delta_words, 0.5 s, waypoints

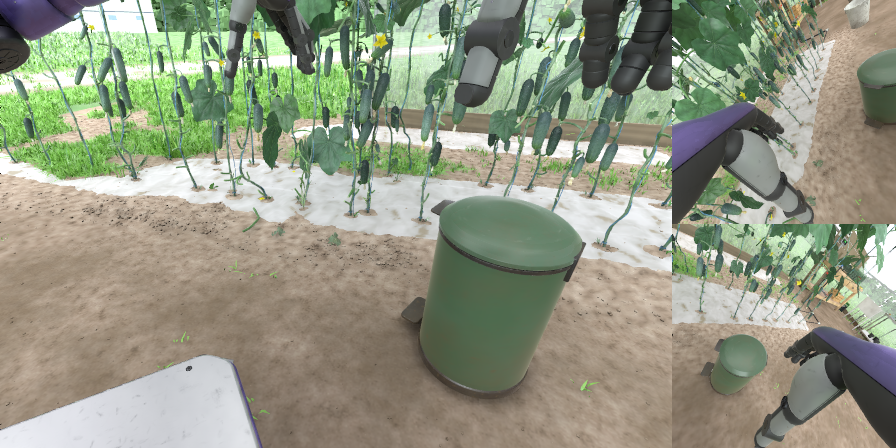R 203 37 346, 0 100 0, 88 0 48, 168, tips 26 -18 216, 37 182 218, 7 183 219, -22 184 213, -49 181 180. L -161 88 918, 0 100 0, -88 0 -48, 168, tips 26 18 216, 37 -182 218, 7 -183 219, -22 -184 213, -49 -181 180. Camera 688, 0 51 86, 100 0 0

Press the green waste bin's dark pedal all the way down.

R down 24 L left 1 down 23 near 1 tipaway 0
